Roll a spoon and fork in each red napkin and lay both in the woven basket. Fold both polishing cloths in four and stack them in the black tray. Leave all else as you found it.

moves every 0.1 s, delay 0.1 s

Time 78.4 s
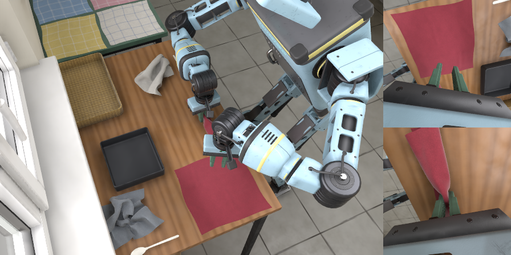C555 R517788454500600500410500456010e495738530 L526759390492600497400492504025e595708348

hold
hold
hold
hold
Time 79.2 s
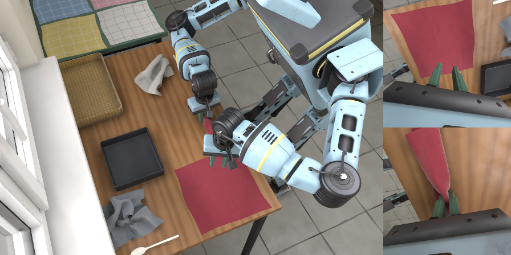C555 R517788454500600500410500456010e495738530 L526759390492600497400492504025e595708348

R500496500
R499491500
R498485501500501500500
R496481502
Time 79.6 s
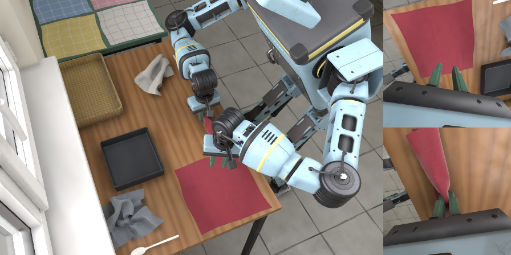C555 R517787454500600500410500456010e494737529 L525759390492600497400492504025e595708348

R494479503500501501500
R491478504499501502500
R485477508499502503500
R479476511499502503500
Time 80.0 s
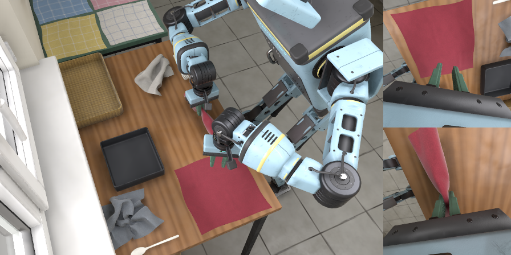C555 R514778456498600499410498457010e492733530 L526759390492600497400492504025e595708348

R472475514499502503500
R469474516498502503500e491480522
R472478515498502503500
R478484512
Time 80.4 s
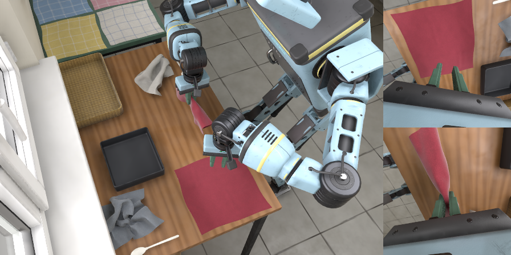C555 R503767461494600497409493460010e489726538 L525759390492600497400492504025e595708348

R487492507500501501500
hold
hold
hold
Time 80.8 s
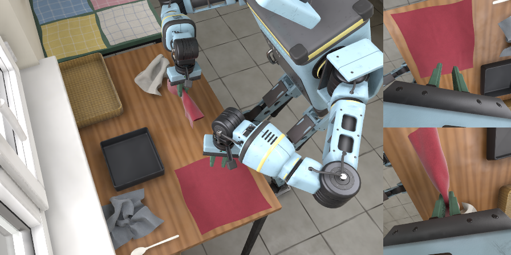C555 R497763465492600496408491462010e488723543 L525759390492600497400492504025e595708348

hold
hold
hold
hold
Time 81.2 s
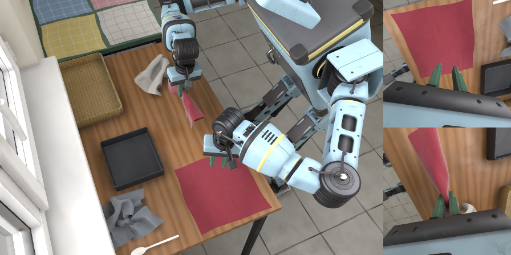C555 R497763465492600497408491462010e488723542 L525759390492600497400492504025e595708348

hold
hold
hold
hold
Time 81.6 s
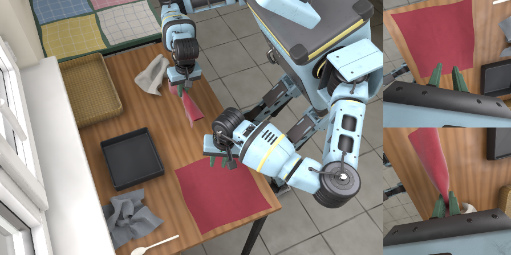C555 R497763465492600497408491462010e488723542 L525759390492600497400492504025e595708348

hold
hold
hold
hold
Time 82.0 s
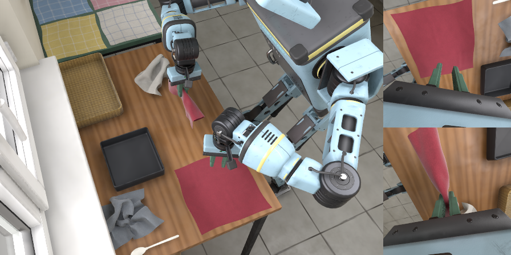C555 R497763465492600497408491462010e488723542 L525759390492600497400492504025e595708348

hold
hold
hold
hold
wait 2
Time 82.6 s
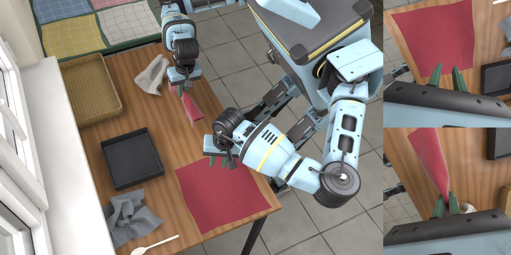C555 R497763465492600497408491462010e488723542 L525759390492600497400492504025e595708348

hold
hold
hold
hold
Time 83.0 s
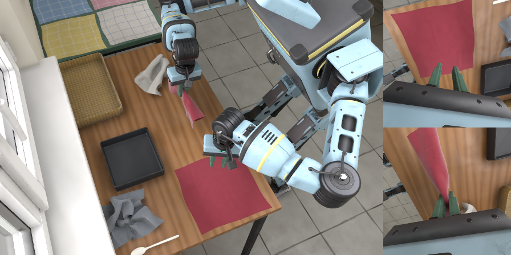C555 R497763465492600497408491462010e488723542 L525759390492600497400492504025e595708348

hold
hold
hold
hold
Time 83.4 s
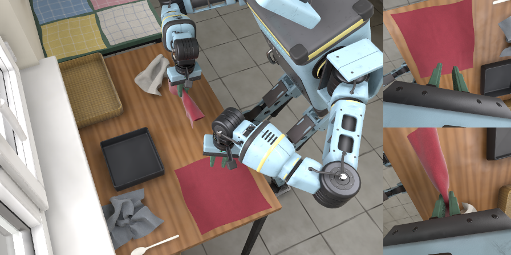C555 R497763465492600497408491462010e488723542 L525759390492600497400492504025e595708348

hold
hold
hold
hold
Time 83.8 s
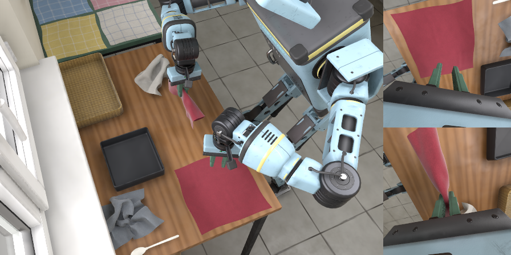C555 R497763465492600497408491462010e488723542 L525759390492600497400492504025e595708348

hold
hold
hold
hold
hold
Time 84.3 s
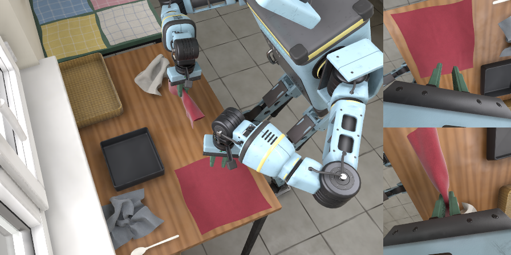C555 R497763465492600497408491462010e488723542 L525759390492600497400492504025e595708348

hold
hold
hold
hold
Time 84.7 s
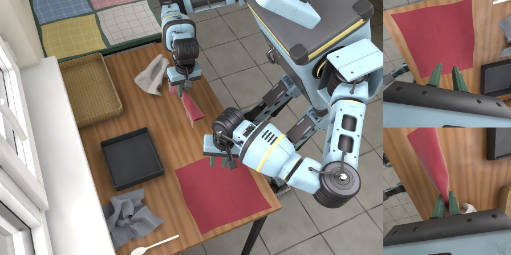C555 R497763465492600497408491462010e488723542 L525759390492600497400492504025e595708348

hold
hold
hold
hold
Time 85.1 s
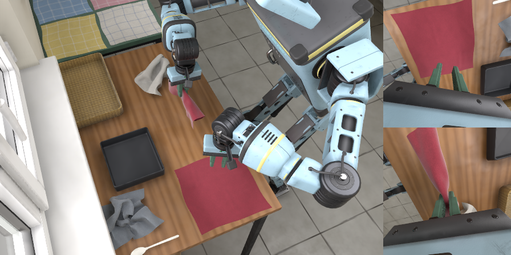C555 R497763465492600497408491462010e488723542 L525759390492600497400492504025e595708348

hold
B507502499
B520508498
B534513497
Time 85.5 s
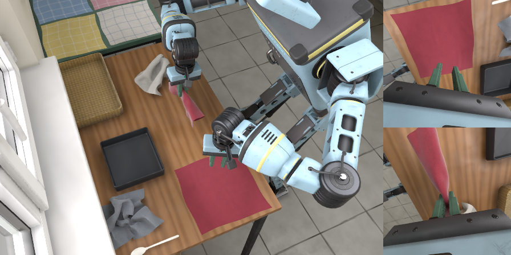C555 R496763464492600496408491462010e487723542 L525758389491600496400491504025e594708348

B540515496
B535513497
B521508498
hold
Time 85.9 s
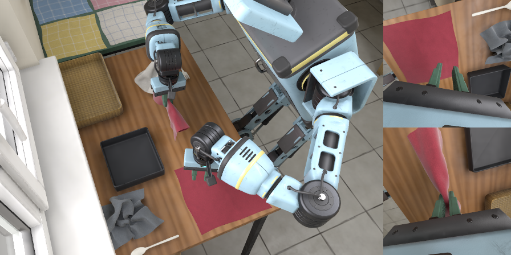C555 R483764453492600497408492463010e476723532 L510760377492600497400492505025e581708337

hold
hold
hold
hold
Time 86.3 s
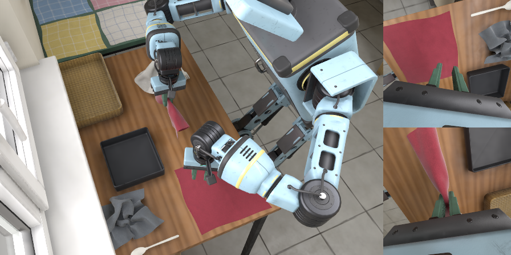C555 R484763453492600497408491463010e475723531 L511759378492600497400492505025e580708336

hold
R500499500
hold
hold
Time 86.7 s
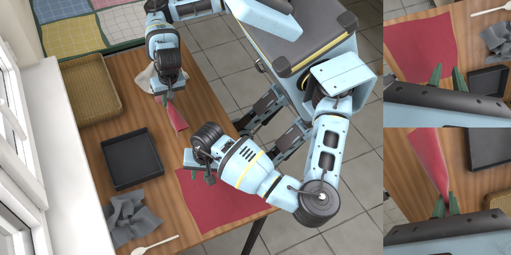C555 R483763453492600497408491463010e475723531 L511759378492600497400492505025e580708336

hold
hold
hold
hold
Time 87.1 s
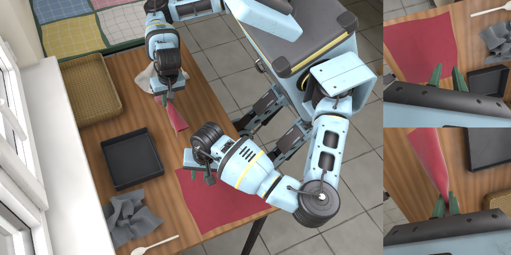C555 R483763453492600497408491463010e475723531 L511759378492600497400492505025e580708336

hold
hold
R492499509
R483497518500500501500
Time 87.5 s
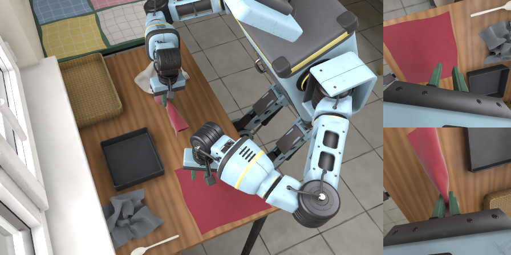C555 R483763453492600497408491463010e475723531 L511759378492600497400492505025e580708336

R473496527
R466496532499499502500
R461496533
R460497532499500502500
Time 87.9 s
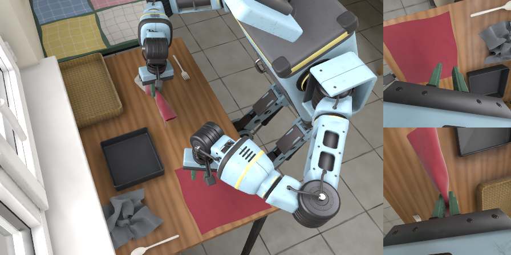C555 R470761465490599496408489462010e475721543 L511759378492600497400492505025e580708336

R459498531500500502500
R459498529500500502500
R458499527499500502500e505493521
R457500526499500502500e504492517
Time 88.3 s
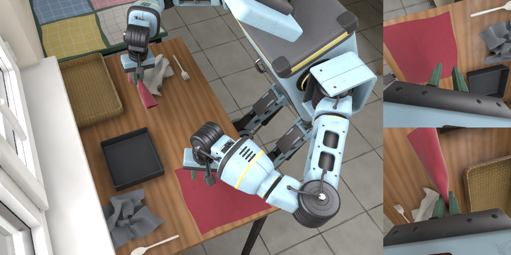C555 R453760478488599495408487462010e478719555 L511759378492600497400492505025e580708336

R456501525500500502500
R455501523500500502500
R454502521499500502500
R454503519499500502500
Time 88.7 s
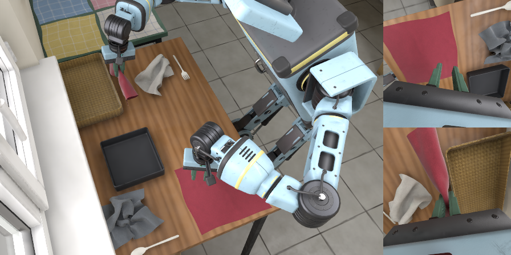C555 R433761488486599494409485462010e479716560 L511759378492600497400492505025e580708336

R461503514
R471502509500500502500
R484501504
hold
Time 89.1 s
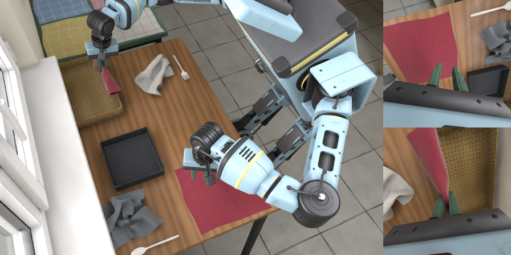C555 R418762494484599494409483462010e478716557 L511759378492600497400492505025e580708336

hold
R500500500
hold
hold
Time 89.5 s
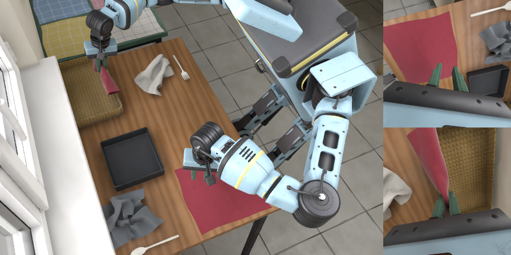C555 R418762494484598494409482462010e478716557 L511759378492600497400492505025e580708336

hold
hold
hold
hold
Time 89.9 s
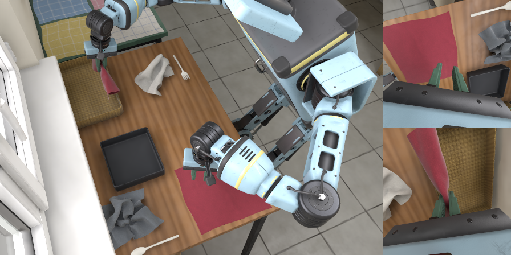C555 R418762494484598494409482462010e478716557 L511759378492600497400492505025e580708336

hold
hold
hold
hold
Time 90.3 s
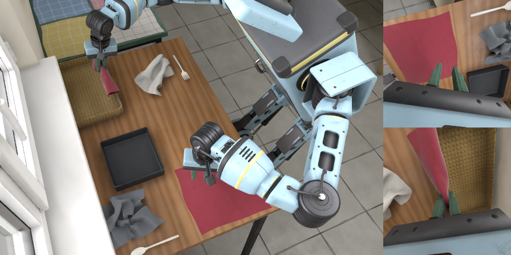C555 R418762494484598494409482462010e478716557 L511759378492600497400492505025e580708336

hold
hold
hold
hold
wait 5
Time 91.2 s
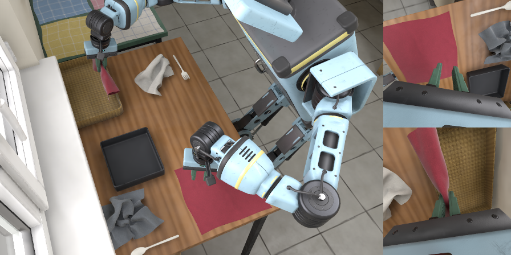C555 R418762494484598494409482462010e478716557 L511759378492600497400492505025e580708336

hold
hold
hold
hold
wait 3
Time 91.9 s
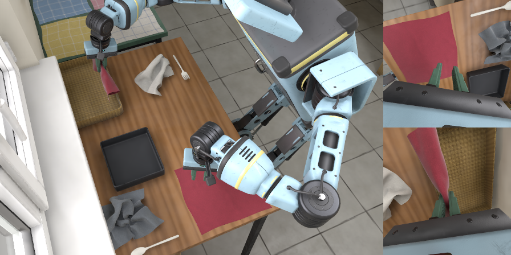C555 R418762494484598494409482462010e478716557 L511759378492600497400492505025e580708336

hold
hold
hold
hold
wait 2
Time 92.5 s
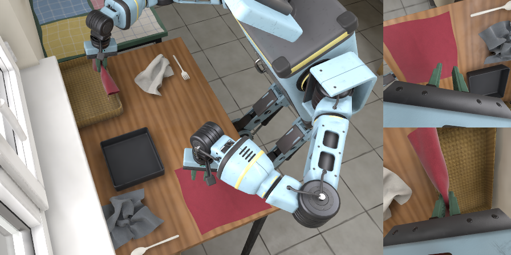C555 R418762494484598494409482462010e478716557 L511759378492600497400492505025e580708336

hold
hold
hold
hold
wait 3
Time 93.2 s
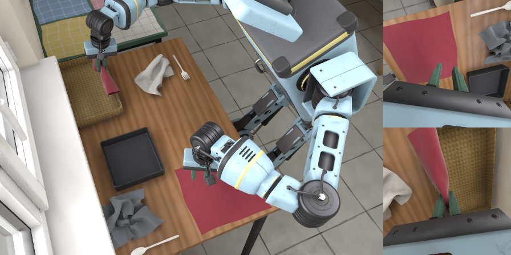C555 R418762494484598494409482462010e478716557 L511759378492600497400492505025e580708336

hold
hold
R493502500500500499500
R486506500500500498500
R482511500501500498500
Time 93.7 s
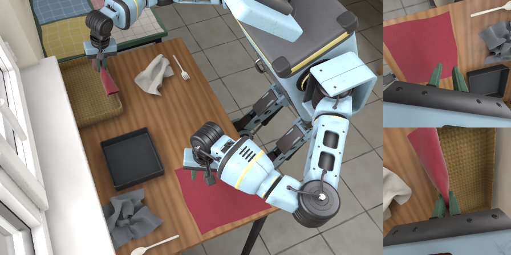C555 R417762494484599494409483462010e477716556 L511759378492600497400492505025e579708336

R483515501501500498500
R488520501
R493524500
R495524499
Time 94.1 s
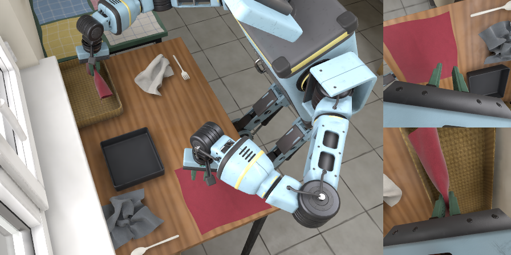C555 R410769494487599495409486462010e476718549 L511759378492600497400492505025e579708336

R496522499
R493517498500500501500
R489513496499500502500
R487511494499500503500
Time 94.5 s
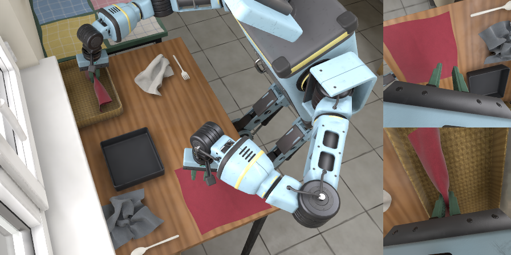C555 R408778493487599494409486462010e476721546 L511759378492600497400492505025e579708336

R486510494499500503500
R487509494499500503500
R487508495499500504500
R488508496498500504500
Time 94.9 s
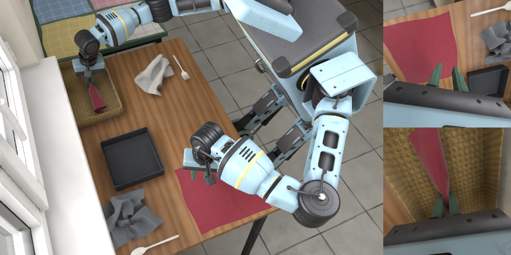C555 R402782491483598493409482462010e475723540 L511759378492600497400492505025e580708336

R489507496498500503500
R490506496499500503500
R491504496499500503500
R494503497
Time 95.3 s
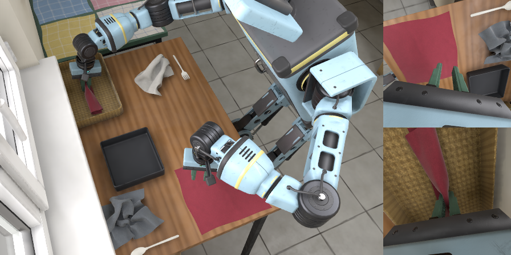C555 R398785489479597491410477462010e475724535 L511759378492600497400492505025e580708336

R496502498500501502500
hold
R499501500
hold
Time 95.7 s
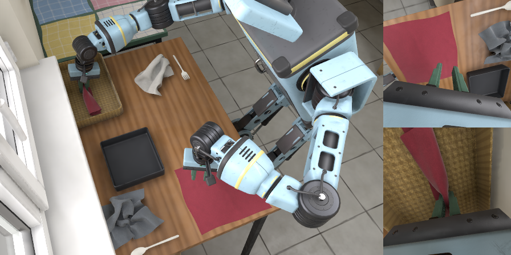C555 R396786488476597490411474463010e475724533 L511759378492600497400492505025e580708336

hold
hold
hold
hold
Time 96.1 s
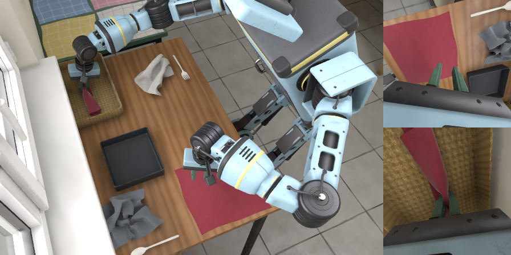C555 R396786488476597491411474463010e475724533 L511759378492600497400492505025e580708336

hold
hold
hold
hold
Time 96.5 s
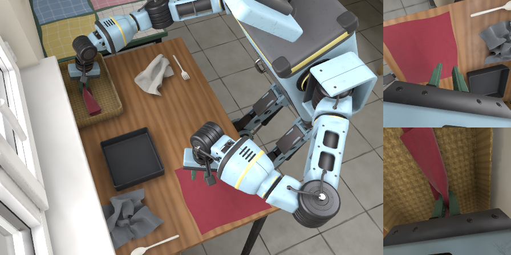C555 R396786488476597491411474463010e475724533 L511759378492600497400492505025e580708336

hold
hold
hold
hold
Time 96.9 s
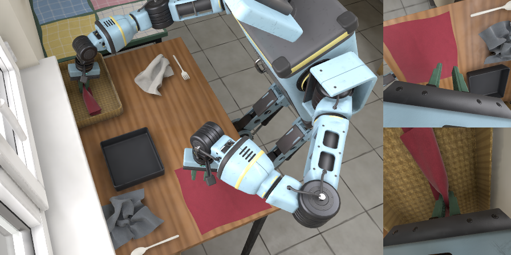C555 R396786488476597491411474463010e475724533 L511759378492600497400492505025e580708336

hold
hold
hold
hold
hold
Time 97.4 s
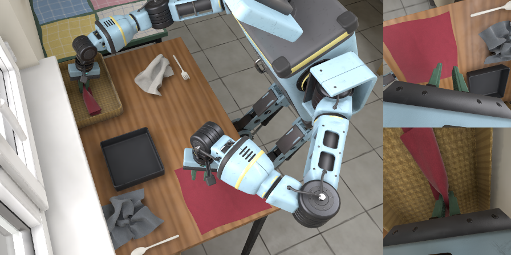C555 R396786488476597491411474463010e475724533 L511759378492600497400492505025e580708336

hold
hold
hold
hold
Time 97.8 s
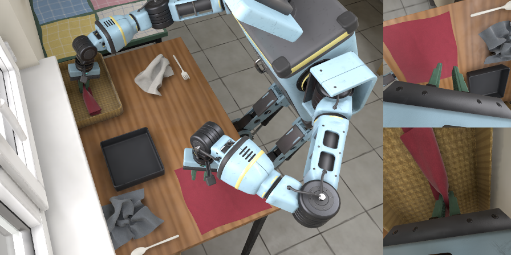C555 R396786488476597491411474463010e475724533 L511759378492600497400492505025e580708336

hold
hold
hold
hold
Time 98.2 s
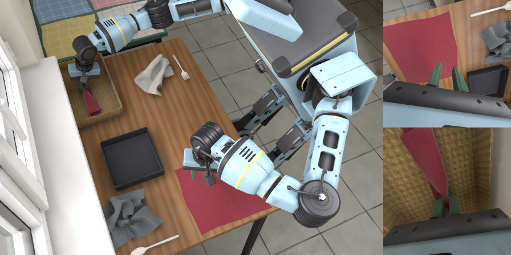C555 R396786488476597491411474463010e475724533 L511759378492600497400492505025e580708336

hold
hold
hold
hold
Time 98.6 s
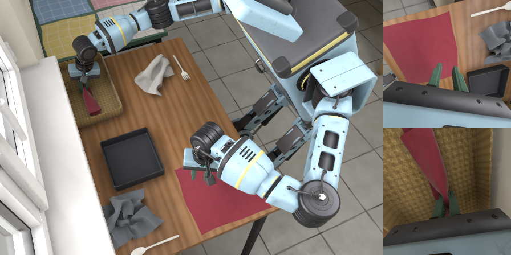C555 R396786488476597491411474463010e475724533 L511759378492600497400492505025e580708336

hold
hold
hold
hold
